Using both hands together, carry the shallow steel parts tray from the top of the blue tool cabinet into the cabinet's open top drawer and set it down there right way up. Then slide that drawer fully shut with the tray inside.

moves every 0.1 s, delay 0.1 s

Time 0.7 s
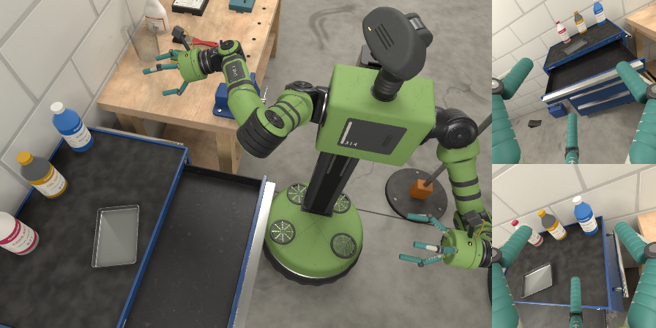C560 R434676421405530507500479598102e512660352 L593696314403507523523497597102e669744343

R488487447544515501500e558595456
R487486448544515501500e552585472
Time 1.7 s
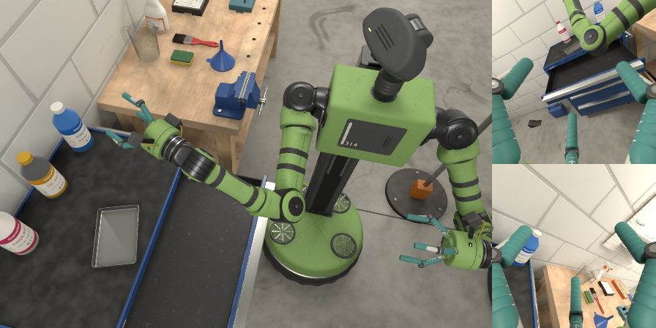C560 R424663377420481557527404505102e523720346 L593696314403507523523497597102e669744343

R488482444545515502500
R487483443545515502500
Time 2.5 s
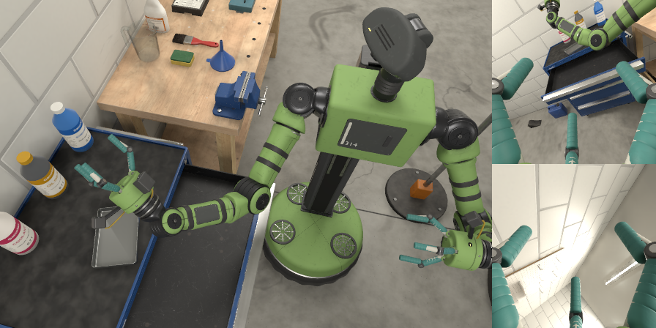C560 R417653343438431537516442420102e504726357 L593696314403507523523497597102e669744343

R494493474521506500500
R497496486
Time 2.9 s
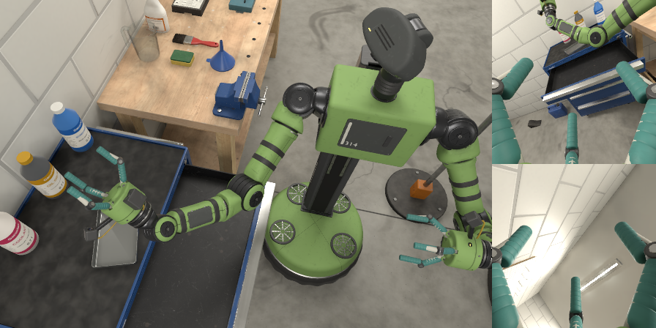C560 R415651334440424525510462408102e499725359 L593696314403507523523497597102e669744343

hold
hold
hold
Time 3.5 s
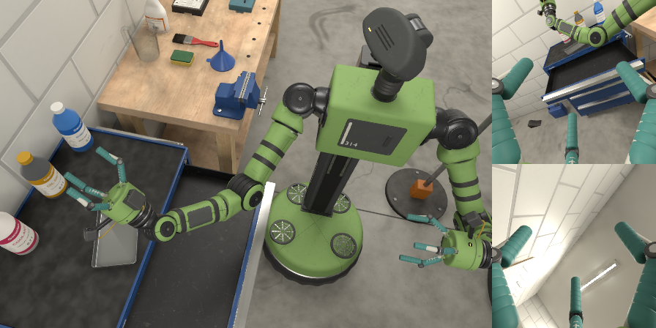C560 R415651334441423524510464407102e499725359 L593696314403507523523497597102e669744343

R497486501510503503500e485503513
R496481500515504504500e481504517
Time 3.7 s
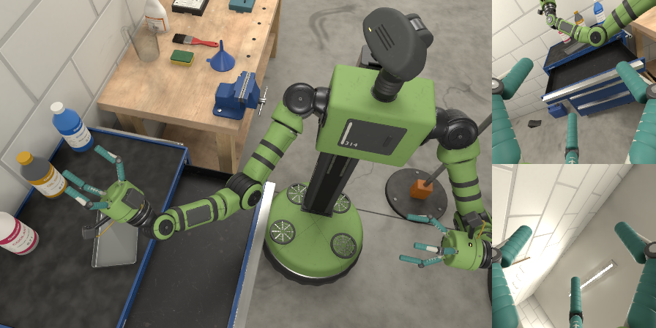C560 R414649334442421521509468406102e497725360 L593696314403507523523497597102e669744343

R497476499520505506500e478504521
R498472496524507507500e475503525
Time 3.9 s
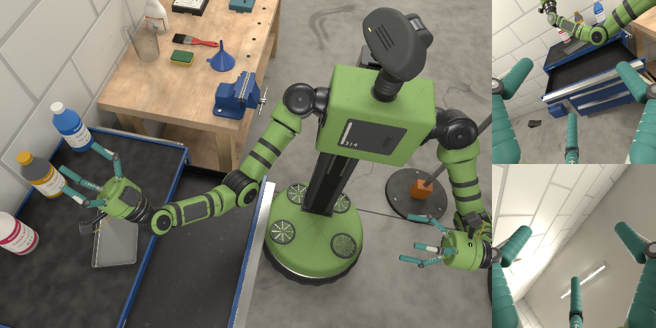C560 R413645334445418515507477403102e493725363 L593696314403507523523497597102e669744343

R501470492528509509500e471501530
R504470486533510511500e469500535
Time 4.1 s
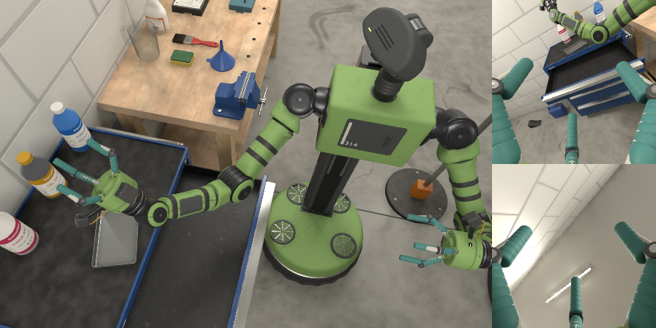C560 R413640334449414505503492400102e489726368 L593696314403507523523497597102e669744343

R509472480538512513500e467498540
R513477473542513514500e466495545
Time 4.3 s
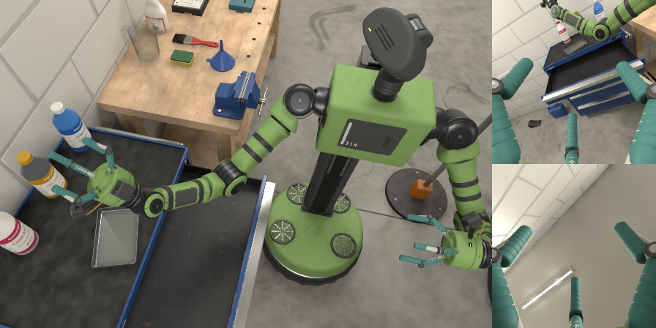C560 R414635331455411491497512401102e484725374 L593696314403507523523497597102e669744343

R517485466546515516500e466491549
R520496459549516518500e466486553
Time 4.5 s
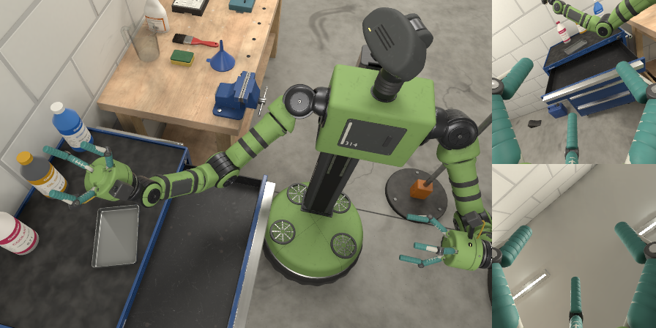C560 R417632326460412473487534407102e479724381 L593696314403507523523497597102e669744343

R522511453553517520500e468482555
R523527450556518523500
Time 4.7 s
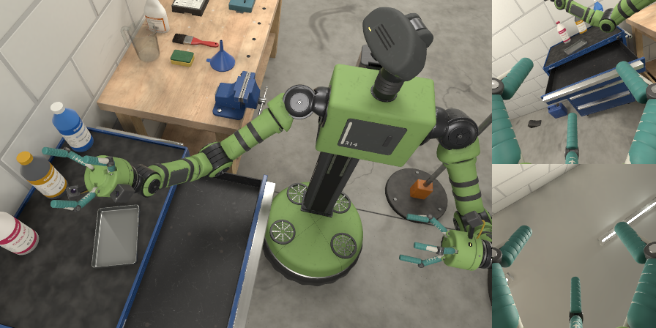C560 R420632319466419453474557422102e473722389 L593696314403507523523497597102e669744343

R522545451559519525500
R518562456562519526500e476464558
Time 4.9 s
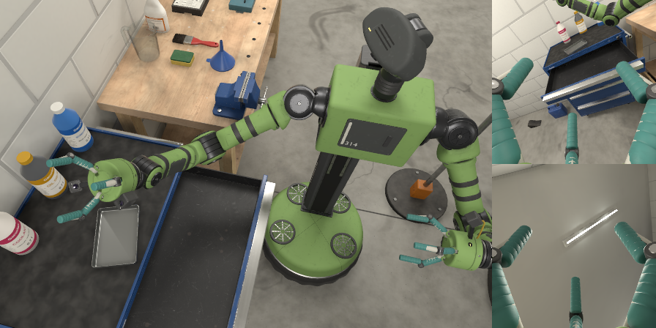C560 R424638311470433432458573446102e469718398 L593696314403507523523497597102e669744343

R513578465564519527500e480458555
R507592478565518528500e485455553
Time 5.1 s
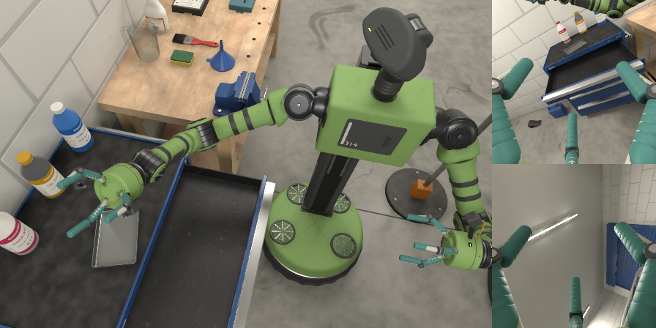C560 R426646306470449420446579470102e467715402 L593696314403507523523497597102e669744343

R501602493566516529500e489450549
R494606510566515529500
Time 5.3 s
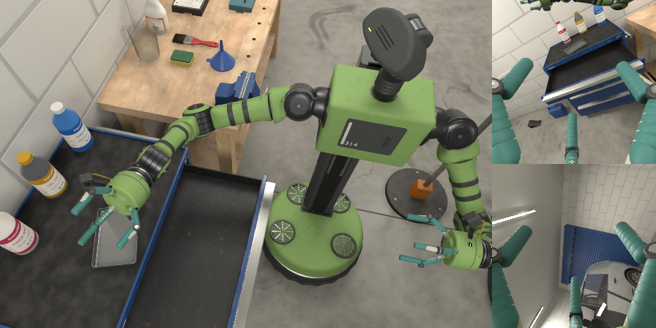C560 R427665302465482408430570513102e464705415 L593695314403507523523497597102e669744343

R488605528565514527500
R484600546564513526500
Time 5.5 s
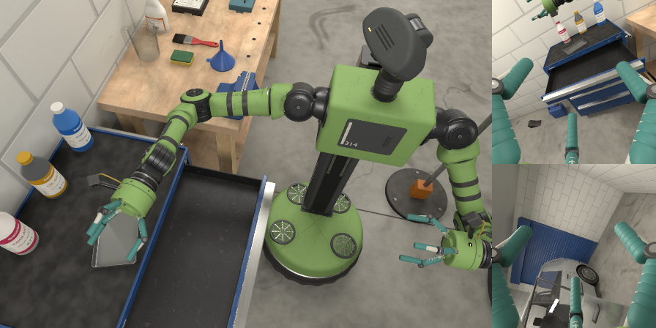C560 R426678303460503408424555535102e463701418 L593696314403507523523497597102e669744343

R481591561562511523500e505445527
R480579572560510521500
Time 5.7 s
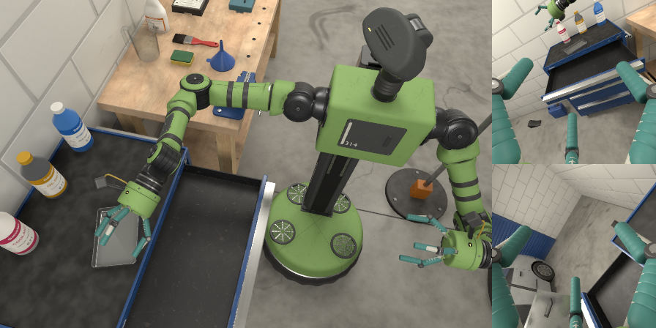C560 R423694310451528417421527555102e463692424 L593696314403507523523497597102e669744343

R480565579557510518500
R482552581553509516500e511457512
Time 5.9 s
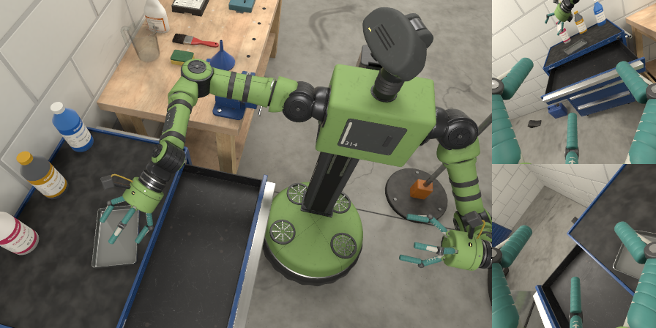C560 R419709325440550437424491565102e465679430 L593696314403507523523497597102e669744343

R484539580548508514500e511462508
R487528575543507511500e511467506
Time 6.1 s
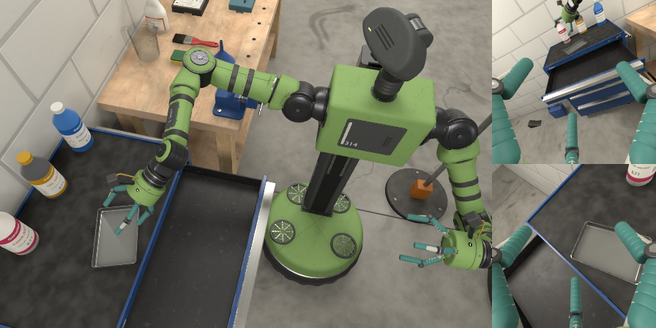C560 R416717338433560456429466562102e467672432 L593696314403507523523497597102e669744343

R489518568537507509500e510472503
R492511558530506507500
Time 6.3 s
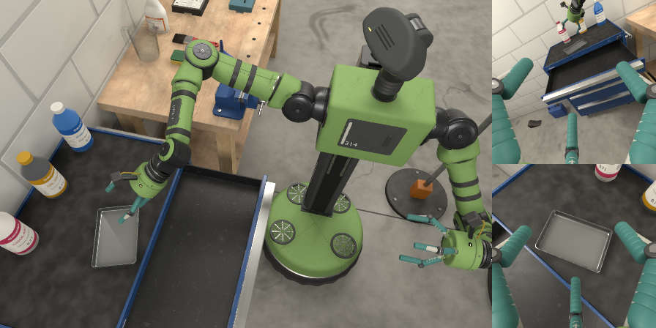C560 R414720350428564472434449555102e469667433 L593696314403507523523497597102e669744343

R495506545524505505500
R497502532517504503500
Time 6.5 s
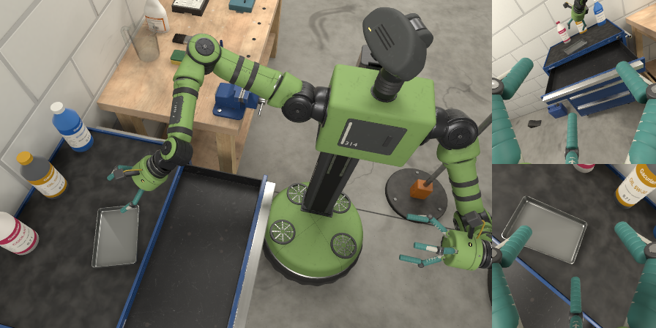C560 R413721359425564484438439548102e470663433 L593696314403507523523497597102e669744343

R499501519
R499500509505501501500
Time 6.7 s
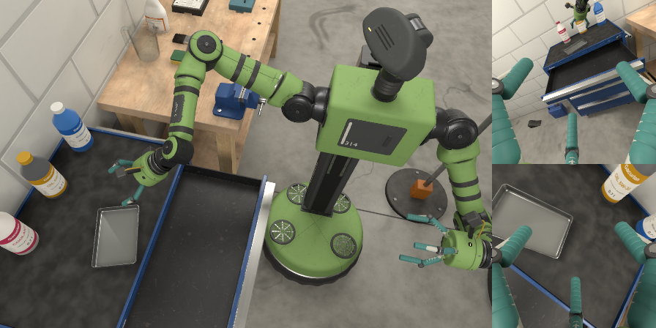C560 R413722362424564490439435545102e471662433 L593696314403507523523497597102e669744343

hold
hold
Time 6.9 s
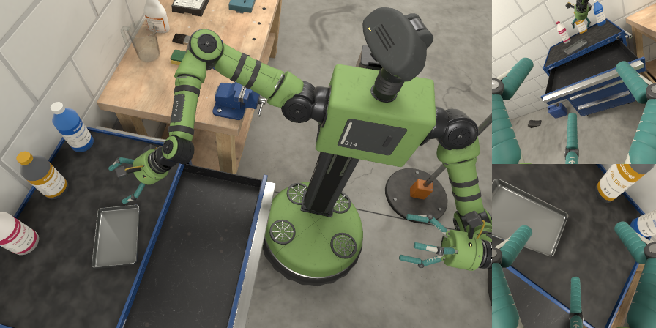C560 R413722364424564492439434544102e471661433 L593696314403507523523497597102e669744343

R500500500
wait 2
R500503500e499505500 L500503500e500504500
R500511500e499512500 L500511500e500511500
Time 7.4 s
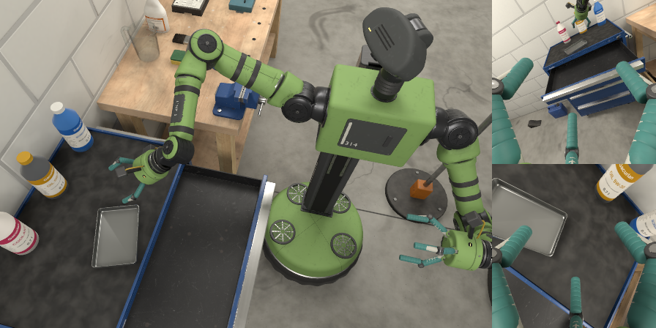C560 R413722364424564492439433544102e471661433 L593696314403507523523497597102e669744343

R500520500e499521500 L500520500e500520501
R500526500e499526500 L500526500e500526501
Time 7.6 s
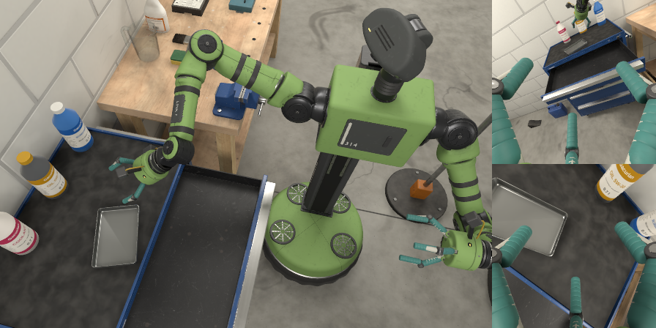C560 R413723364424564492439433544102e471664433 L593697314403507523523497597102e669747343

R500526499e500527500 L500526500e500527499
R500520500e500521500 L500520500e500521499
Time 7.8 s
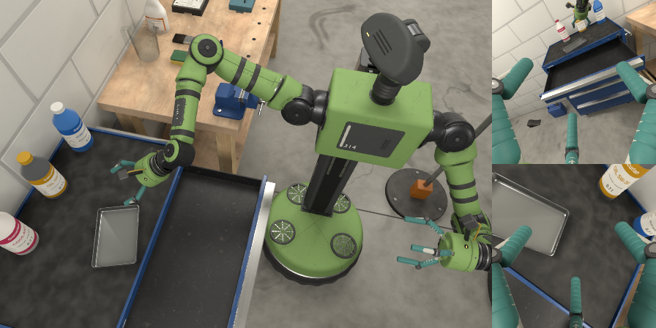C560 R413728364424564492439433544102e471669433 L593702314403507523523497597102e669751343

hold
hold
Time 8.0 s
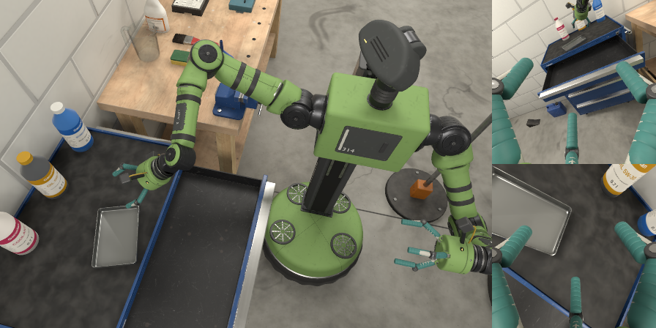C560 R413731364424564492439433544102e471671433 L593705314403507523523496597102e669754343

hold
R500500500
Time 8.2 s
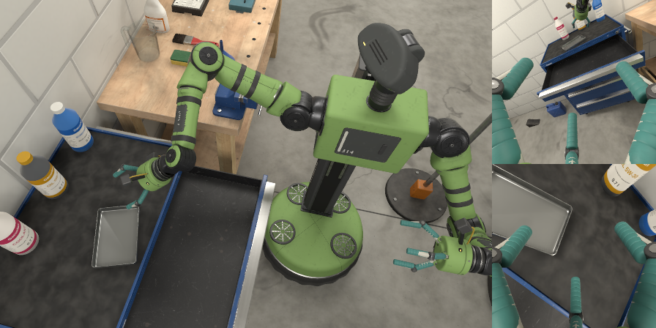C560 R413732364424564492440433544102e471672433 L593705314403507523523497597102e669754343

hold
hold
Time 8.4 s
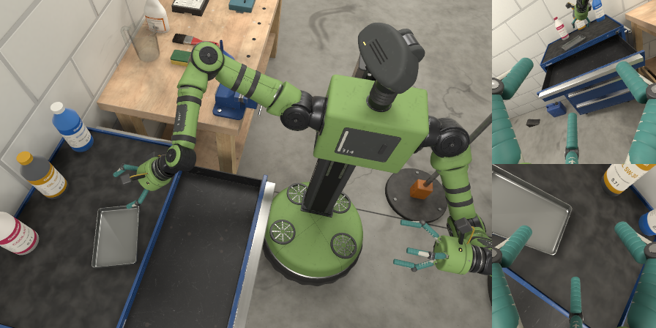C560 R413732364424564492439433544102e471672433 L593706314403507523523497597102e669754343

R499503500 L488505504504499498500
R498505500 L474511510508498496500
R497508500 L455520518513496493500
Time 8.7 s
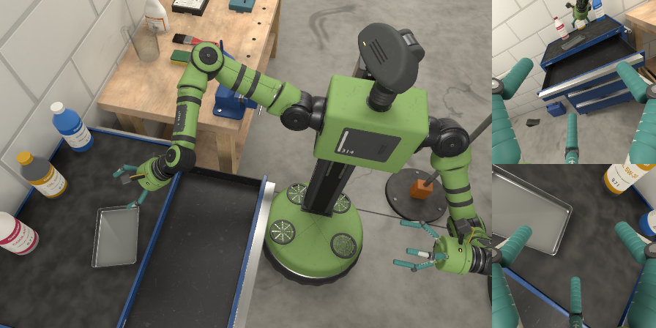C560 R413732364424564492439433544102e471672433 L592706315403507523522495597102e668754343

R496510499500500499492 L442527523517495492496
R496512499 L433531527520494490500e477514505
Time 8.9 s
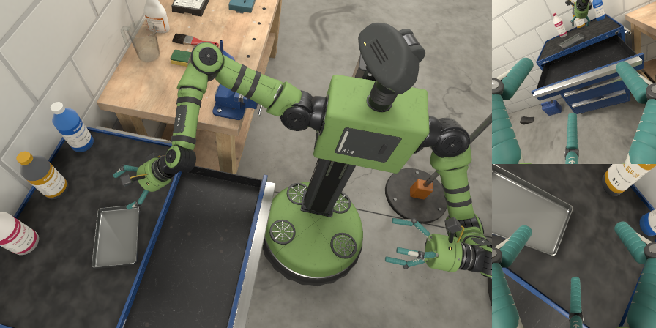C560 R412733364424564492440433544102e470673432 L584709317403510521520487597102e666756344

R496514499500500500471 L428533529521493489486e469514503
R496515499500500500500 L426533530522493489500
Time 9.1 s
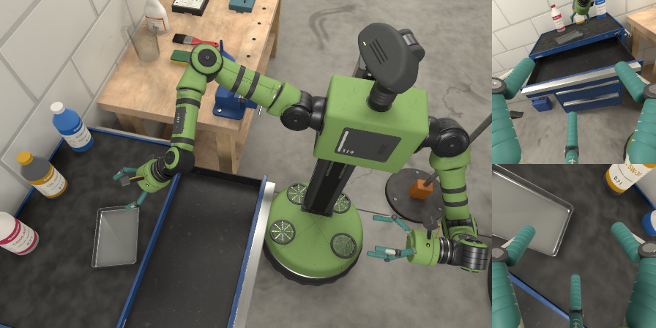C560 R412735364424565492439434544091e470674432 L573715322403513519516475595095e662758344

R495516499500500500460 L425534530523493489486
R494516499500500500472 L425534530524493488500
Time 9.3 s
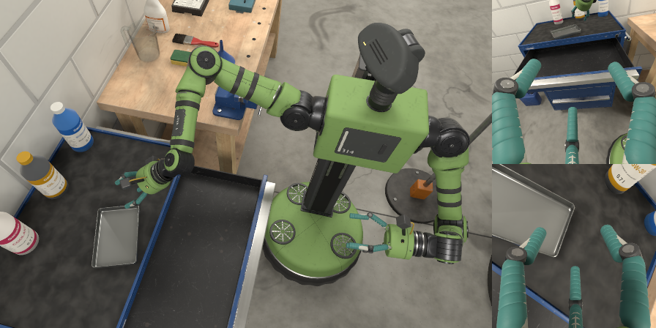C560 R411737363424564492439434544069e469675431 L561720326403517518510462592085e656761345

R494517499500500500464 L425534530524492488484e444511507
R494516499 L425535529525492487500e439510511
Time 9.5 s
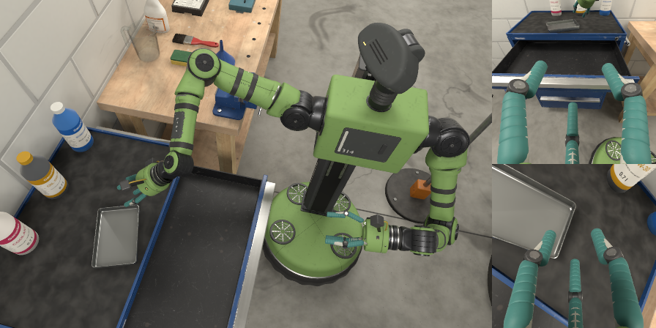C560 R410739363424565492439434544043e469676431 L552724330403519517506453588075e652761345

R494515499500500500490 L424535529526491486490e435509516
R494513500 L424536528528491485500
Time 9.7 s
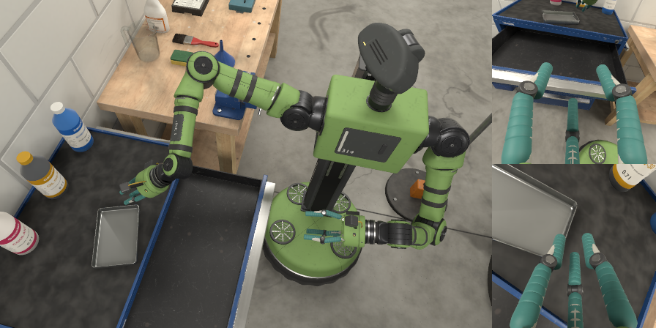C560 R409743363424564492439434544023e468679430 L537731336404525516497438579059e637764347

R494511500 L425535528529491485500
R495510499 L428535526530491484500
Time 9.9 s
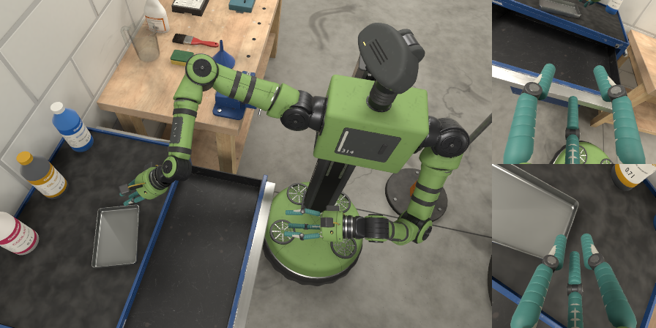C560 R408745363424564492439434544023e467680430 L525737340406530516488427568055e626764350

R495509499 L433532523530491484500e447488512
R495507499 L446527518526492486500e461484501
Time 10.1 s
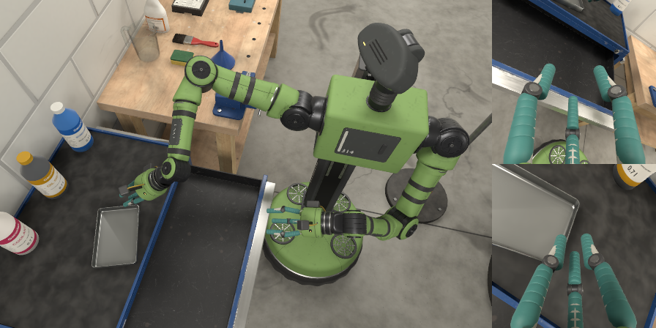C560 R407746363424564492439434544023e467682429 L513742344408536517478419554055e617763353

R496506499 L461520511520493489500e475484493
L478512506513495493500e487489493
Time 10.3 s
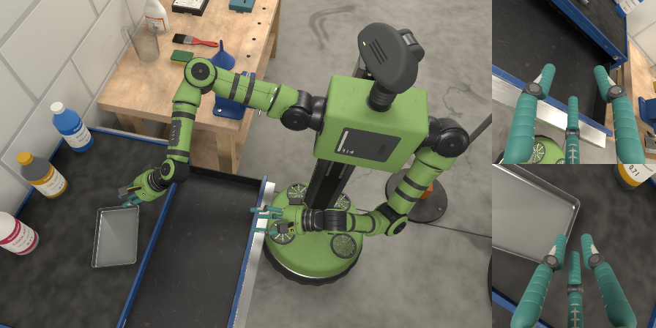C560 R406748363424564492439434544023e466683429 L504746347410540519470414541055e612760352

hold
hold
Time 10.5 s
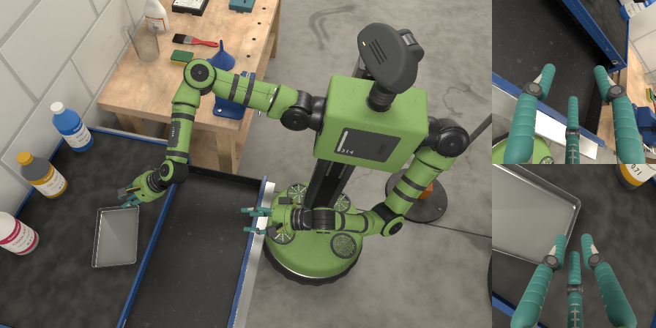C560 R406748363424564492439434544022e466683429 L501748348411542519466413535055e611759352

hold
hold
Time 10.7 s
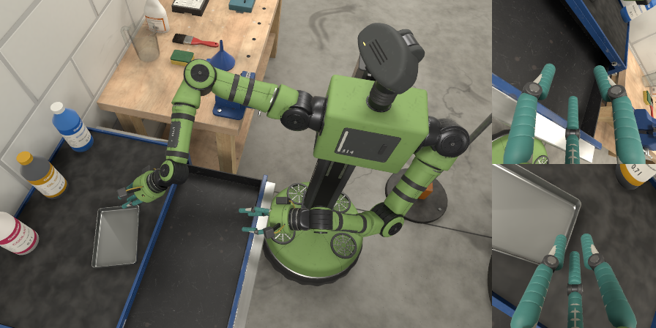C560 R406748363424564492439434544023e466683429 L500748348412542519465412532055e610759351

hold
hold
R494505500
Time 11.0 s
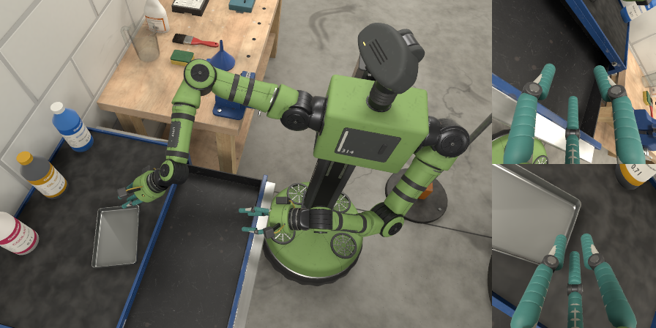C560 R406748363424564492439434544023e466683429 L500748348411542519465412532055e610759351

R489510500
R485518500
